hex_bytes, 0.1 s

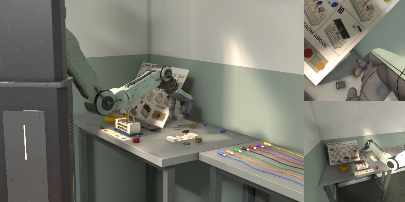R 126 494 2147, 3 100 0, 73 -2 68, 21, tips 22 28 129, 23 84 131, 8 52 89, -14 48 80. Base. Camera 545, 0 19 98, 100 0 0

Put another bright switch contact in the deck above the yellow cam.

7FB80081F7FE80E807D1E800800800800800800800800800800800800800800800
